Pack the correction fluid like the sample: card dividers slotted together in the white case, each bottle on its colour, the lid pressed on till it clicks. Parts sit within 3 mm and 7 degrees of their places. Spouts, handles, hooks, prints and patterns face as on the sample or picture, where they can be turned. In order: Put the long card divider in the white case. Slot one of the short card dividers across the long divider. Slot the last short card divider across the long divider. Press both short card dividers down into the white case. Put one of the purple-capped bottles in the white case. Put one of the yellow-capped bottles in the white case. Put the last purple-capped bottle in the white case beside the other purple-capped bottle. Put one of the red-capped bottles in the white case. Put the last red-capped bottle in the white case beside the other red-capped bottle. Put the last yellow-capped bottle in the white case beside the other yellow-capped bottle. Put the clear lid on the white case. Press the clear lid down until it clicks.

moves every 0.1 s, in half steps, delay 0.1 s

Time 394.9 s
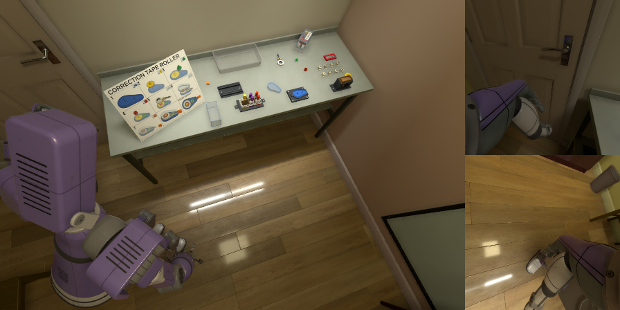C568 R448875238512585551451549428096t515488623i521606624m504606625r487607622e447749219 L291743407533583545580500440017t515475625i515431625m506456574r490460566e299729300

B499501498
B497504494
B494507490
B492510486
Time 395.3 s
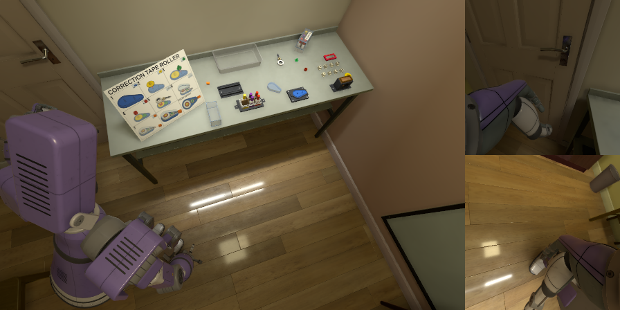C568 R446875237512585551450549428096t515488623i521606624m504606625r487607622e446749219 L292743408534583545580500440017t515475625i515431625m506456574r490460566e299729300

B490513481
B488515477
B485518472
B483521469
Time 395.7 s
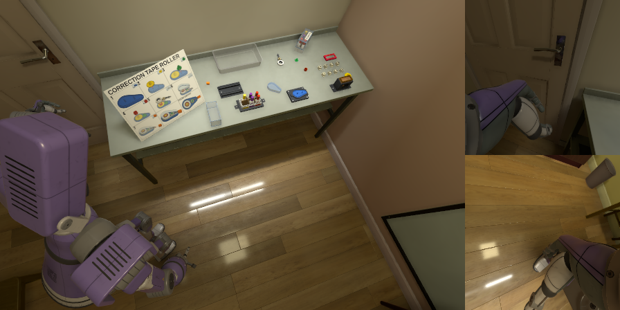C568 R438875233515585550446549432096t515488623i521606624m504606625r487607622e437749215 L293743413536583542576500435017t515475625i515431625m506456574r490460566e295729304

B482524465
B480526461
B478529458
B476531455
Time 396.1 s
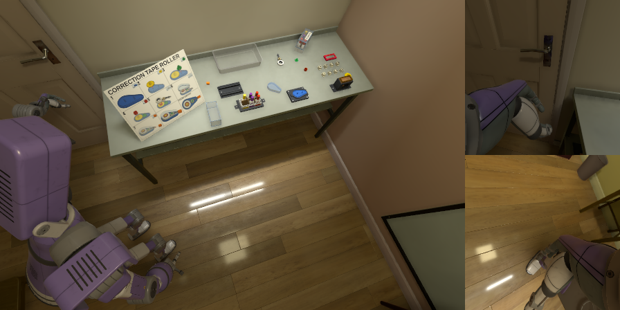C568 R422875227520585548439549438096t515488623i521606624m504606625r487607622e421749210 L298743422541583538569500427017t515475625i515431625m506456574r490460566e288729313

B475533452
B474535448
B473536446
B471538444
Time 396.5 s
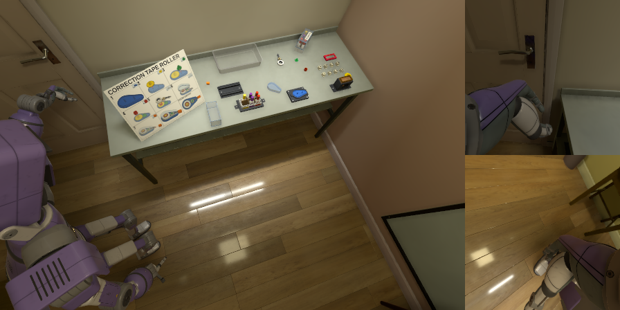C568 R403875223526585545432549446096t515488623i521606624m504606625r487607622e397749205 L303743431545583533559500419017t515475625i515431625m506456574r490460566e279729326

B471539443
B470540442
B469541440
B469542439
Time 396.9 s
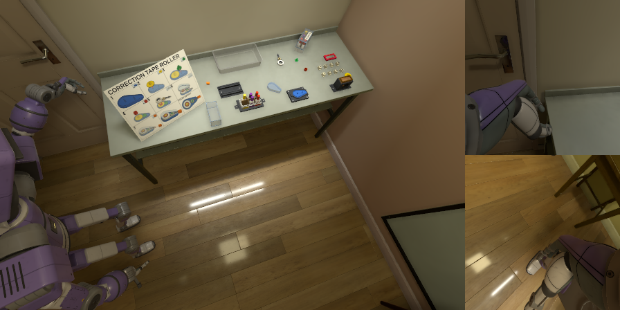C568 R373875220534585539423549460096t515488623i521606624m504606625r487607622e367749204 L315743444551583524543500409017t515475625i515431625m506456574r490460566e272729343

B469543437
B468544436
B469542439
B468543438
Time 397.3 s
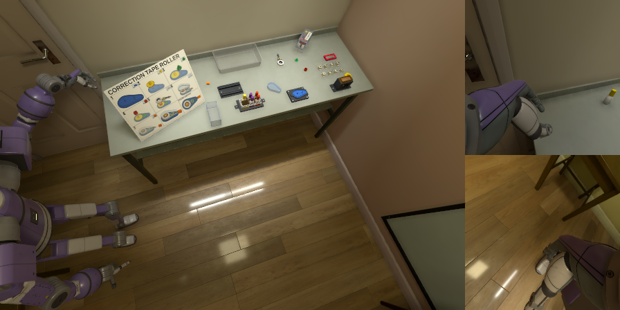C568 R344875223541585532417549475096t515488623i521606624m504606625r487607622e336749209 L328743454554583514525500403017t515475625i515431625m506456574r490460566e268729362

B469542438
B469542439
B470540442
B471539443
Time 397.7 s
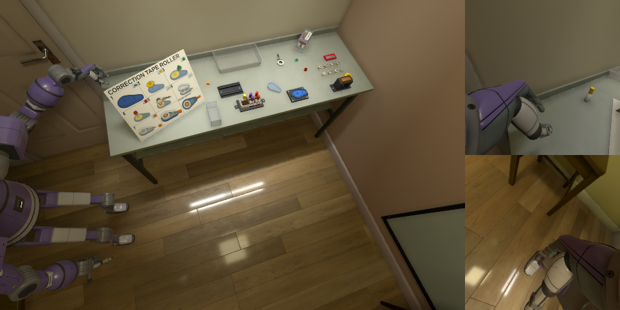C568 R317875232546585524414549490096t515488623i521606624m504606625r487607622e306749219 L343743461556583504507500400017t515475625i515431625m506456574r490460566e267729382

B472537445
B473535448
B474534449
B475533451
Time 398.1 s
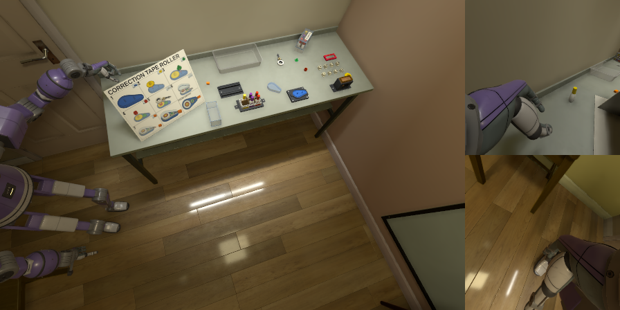C568 R294875243549585517413549504096t515488623i521606624m504606625r487607622e281749232 L357743465556583495491500400017t515475625i515431625m506456574r490460566e269729400

B477531455
B478528459
B480525462
B482523465
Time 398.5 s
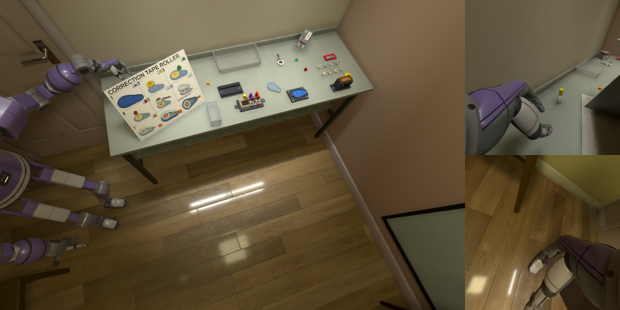C568 R279875254551585511414549514096t515488623i521606624m504606625r487607622e262749247 L367743467555583488480500402017t515475625i515431625m506456574r490460566e273729414

B483521468
B486518473
B488516477
B490513482
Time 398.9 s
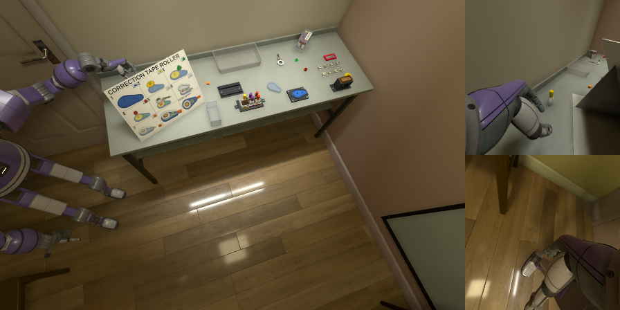C568 R266875264552585505416549523096t515488623i521606624m504606625r487607622e250749258 L376743467553583483469500405017t515475625i515431625m506456574r490460566e277729424

B492509486
B495506490
B497503494
hold
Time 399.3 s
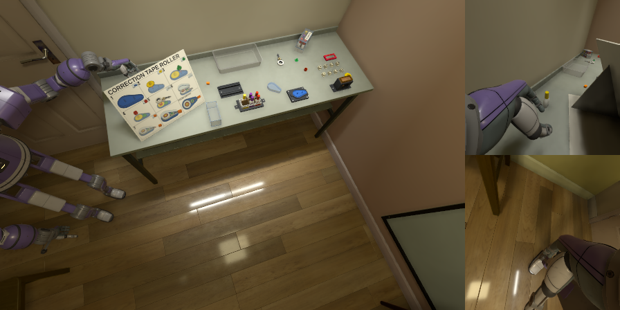C568 R262875268552585503417549526096t515488623i521606624m504606625r487607622e245749264 L380743467553583481466500406017t515475625i515431625m506456574r490460566e279729428

hold
hold
L505502511500502500500
L513506527500504500500
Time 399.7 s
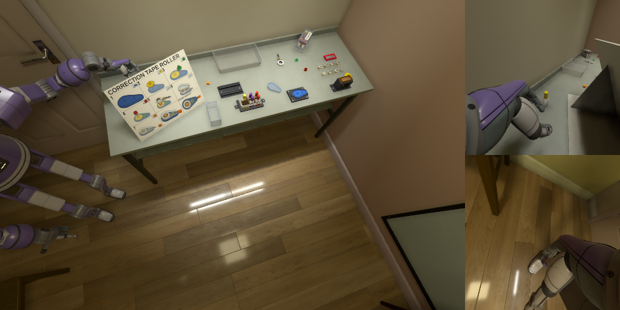C568 R262875268552585503417549526096t515488623i521606624m504606625r487607622e244749264 L380743467553583481465500406017t515475625i515431625m506456574r490460566e279729428

L521508544500506500500
L526510557500508500500
L534512571500510500500
L539516576500512500500
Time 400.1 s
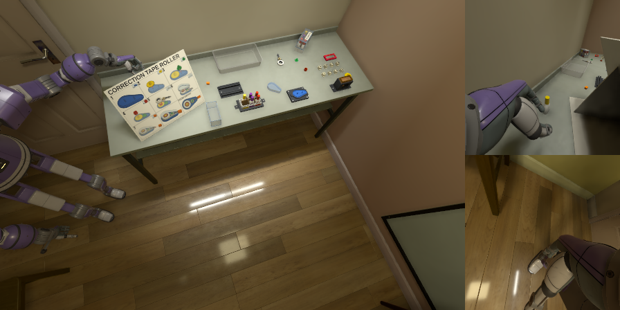C568 R262875268552585503417549526096t515488623i521606624m504606625r487607622e244749264 L385745477551583477461499408017t515475625i515431625m506456574r490460566e284726432

L537522564502510500500
L533526545
L527526527502502500500
L522522514
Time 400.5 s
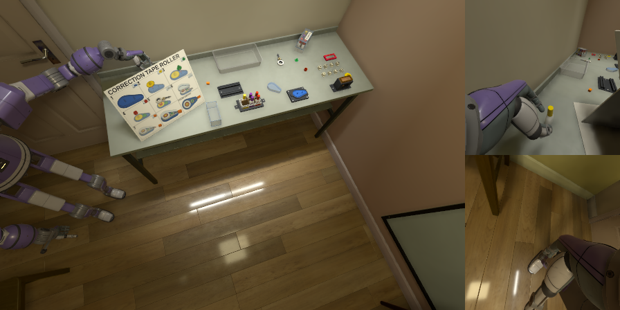C568 R262875268552585503417549526096t515488623i521606624m504606625r487607622e244749264 L392749489550583475455500411017t515475625i515431625m506456574r490460566e294720437

L515516506
L508508503
L502504502
hold
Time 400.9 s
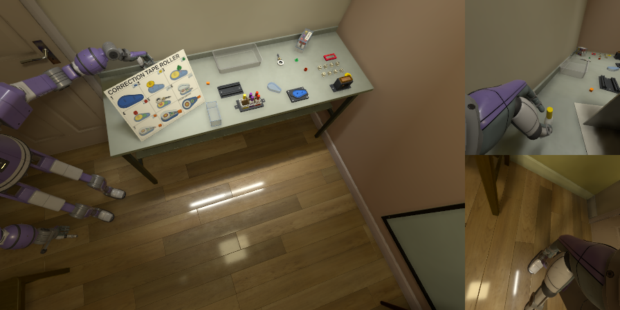C568 R262875268552585503417549526096t515488623i521606624m504606625r487607622e244749264 L395752490550583475455500411017t515475625i515431625m506456574r490460566e298719437

hold
L508508503
L517514506
L527520511
L532524513
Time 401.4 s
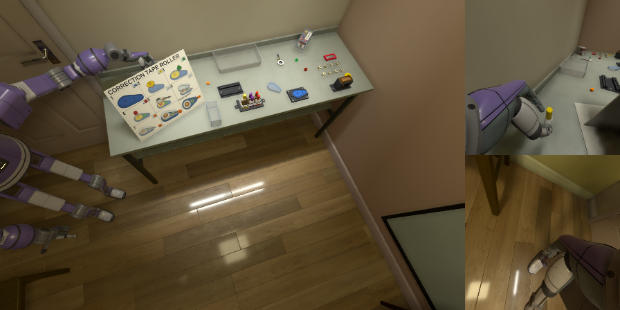C568 R262875268552585503417549526096t515488623i521606624m504606625r487607622e244749264 L397754491550583475455500411017t515475625i515431625m506456574r490460566e301718437

L529522511500498500500
L521516508
L513508507
L506506503
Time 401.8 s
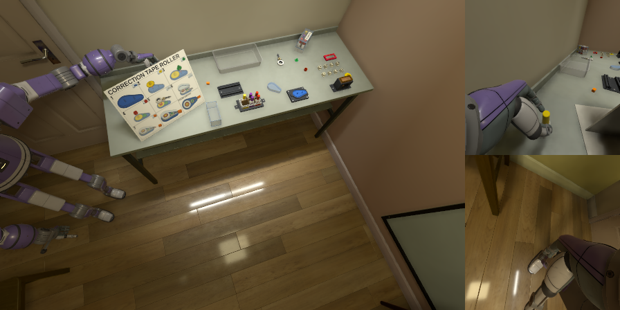C568 R262875268552585503417549526096t515488623i521606624m504606625r487607622e244749264 L402758493550583475455500411017t515475625i515431625m506456574r490460566e308716437

hold
hold
hold
L502500500t500493500i500504500
L504500500
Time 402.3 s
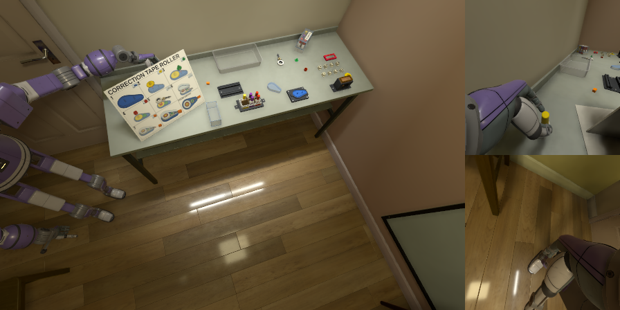C568 R262875268552585503417549526096t515488623i521606624m504606625r487607622e244749264 L403759494550583475456500410016t515475625i515431625m506456574r490460566e310716437

Lt500494500i500504500
Lt500495500i500504500
Lt500495500i500504500
Lt500495500i500504500
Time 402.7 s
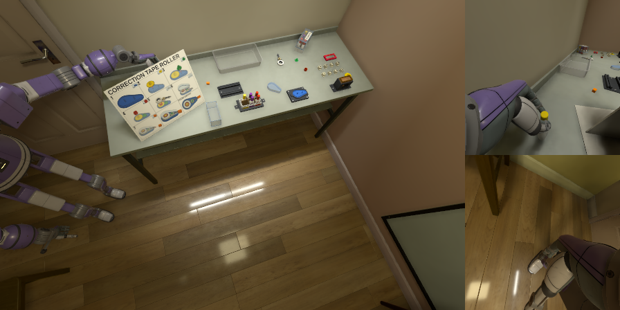C568 R262875268552585503417549526096t515488623i521606624m504606625r487607622e244749264 L404759494550583475456500410007t515468625i516436625m506456574r490460566e310716437

Lt500499500i500501500
Lt500496498i500504498m500500499r500500499
Lm500500497r500500497
Lt500494498i501506499
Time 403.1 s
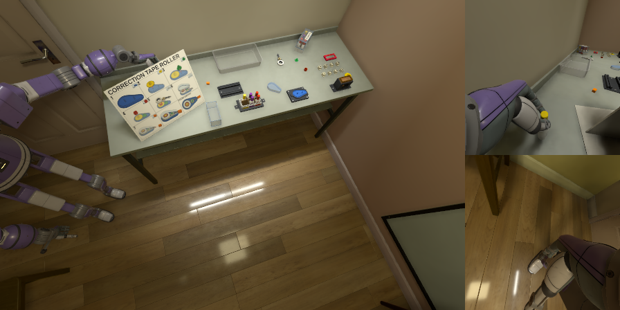C568 R262875268552585503417549526096t515488623i521606624m504606625r487607622e244749264 L404759494550583475456500410004t515466625i515437625m506456574r490460565e310716437

Li501505500m500500497r500500497
Lm500500497
Lr500499498
L500496500
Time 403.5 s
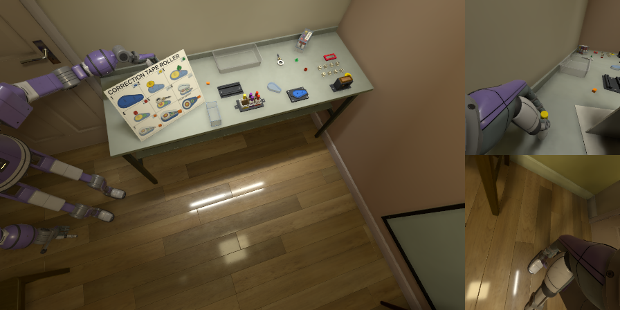C568 R262875268552585503417549526096t515488623i521606624m504606625r487607622e244749264 L404759494550583475456500410003t515465624i516438626m506456570r490459562e310716437

L500486500
L500470498
L495454494
L486444485
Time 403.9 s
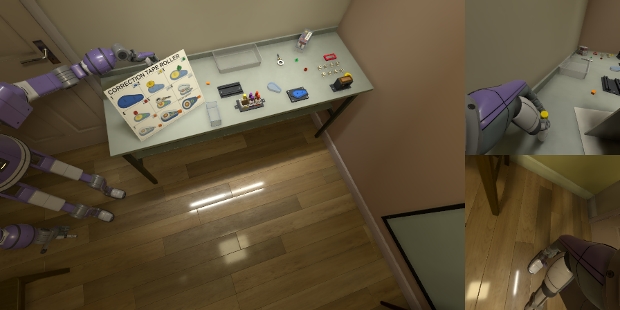C568 R262875268552585503417549526096t515488623i521606624m504606625r487607622e244749264 L404756493550583475456500410003t515465624i516438626m506456569r490459561e309715437

L464452464500496500500
L442470444500494500500
L430476433498494500500
L435478437498494500500
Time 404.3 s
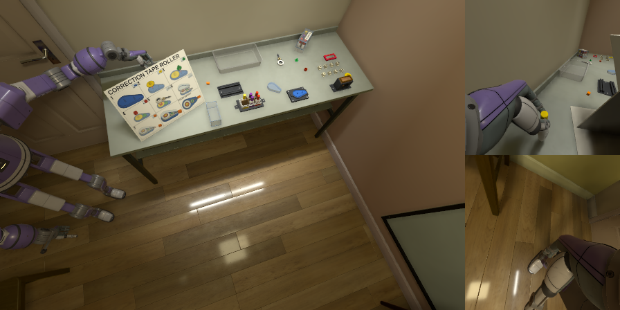C568 R262875268552585503417549526096t515488623i521606624m504606625r487607622e244749264 L395746485551583477458501409003t515465624i516437626m506456569r490459561e298719437

L453484455
L473492475500498500500
L489498487
hold
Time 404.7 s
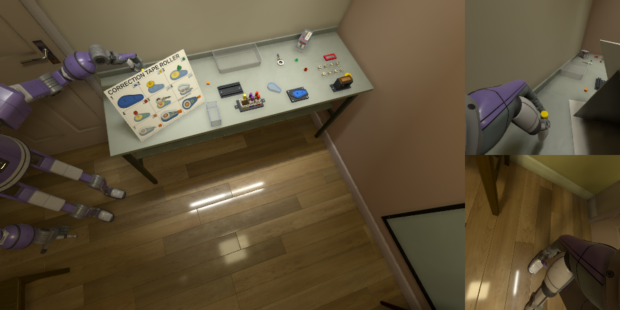C568 R262875268552585503417549526096t515488623i521606624m504606625r487607622e244749264 L387743477552583479461501408003t515465624i516437626m506456569r490459561e286724433

hold
hold
B501499501
B503498504
B506495508
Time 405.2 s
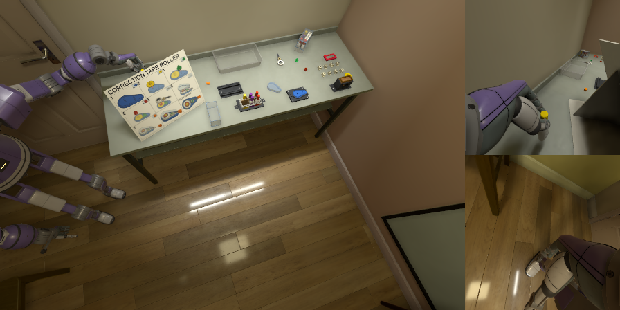C568 R262875268552585503417549526096t515488623i521606624m504606625r487607622e244749264 L386743476552583479461500408003t515465624i516437626m506456569r490459561e286725433

B509492513
B513488518
B516485522
B520483526
